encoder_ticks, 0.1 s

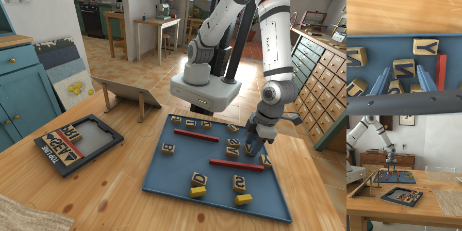R joints -55 34 113 0 33 -65, 340 402 36, 0 1 -100, 87 49 0, 50. Torso joints 422. Base. Camera 865 386 460, -68 -43 -59, -58 81 8
1423,2435,3329,2053,2426,1309,50,422,0,0,2048

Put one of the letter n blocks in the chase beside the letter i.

1423,2435,3329,2053,2425,1306,50,422,0,0,2048
